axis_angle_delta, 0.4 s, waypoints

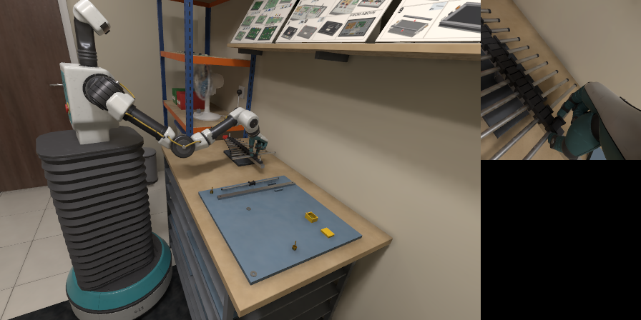R 630 -377 89, -2 1 -100, 98 18 -1, 16, tips 15 25 124, 15 68 125, 6 44 65, -10 42 58, -22 41 52. Base. Camera -132 -1132 542, 60 68 -42, 77 -63 9

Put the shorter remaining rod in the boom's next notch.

position: 0.0 0.0 -1.0; gripper: 0.2; thumb: 0.1 0.7 -0.1; index: 0.1 -0.7 -0.1; middle: 0.0 0.0 0.0; ring: 0.0 0.0 0.0; little: 0.0 0.0 0.0
base: 0.0 0.1 0.1
